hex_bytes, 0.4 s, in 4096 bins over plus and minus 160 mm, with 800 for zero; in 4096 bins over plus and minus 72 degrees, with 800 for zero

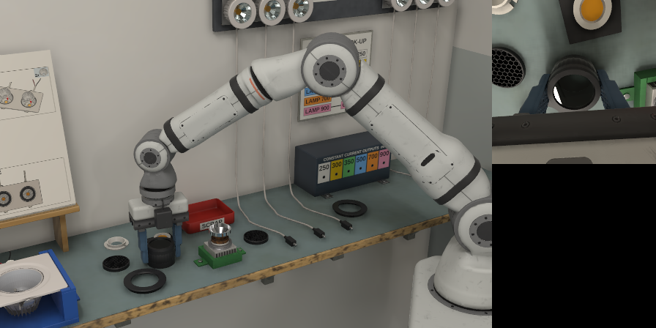R -170 703 1225, 0 100 0, 93 0 38, 57. Camera 724, 0 38 92, 100 0 0

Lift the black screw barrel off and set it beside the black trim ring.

8037FF8098008008005DB
